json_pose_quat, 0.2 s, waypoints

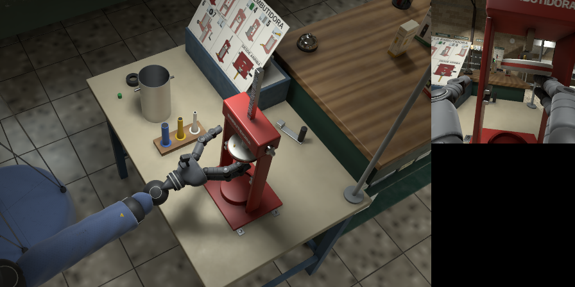R 956 -162 232, 84 51 20, 50 -86 8, 132, tips 0 -80 177, 15 71 179, -15 79 178. Base. Camera 846 -967 1387, 5 58 -81, 100 0 5
{"arm": {"position": [0.956, -0.162, 0.232], "rotation": [0.178, -0.600, -0.195, -0.756], "gripper": 0.132, "thumb": [0.000, -0.080, 0.177], "index": [0.015, 0.071, 0.179], "middle": [-0.015, 0.079, 0.178]}, "base": [0.000, 0.000, 0.000]}

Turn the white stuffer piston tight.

{"arm": {"position": [0.985, -0.130, 0.235], "rotation": [0.170, -0.596, -0.202, -0.758], "gripper": 0.140, "thumb": [0.000, -0.081, 0.177], "index": [0.015, 0.087, 0.176]}, "base": [0.000, 0.000, -0.001]}
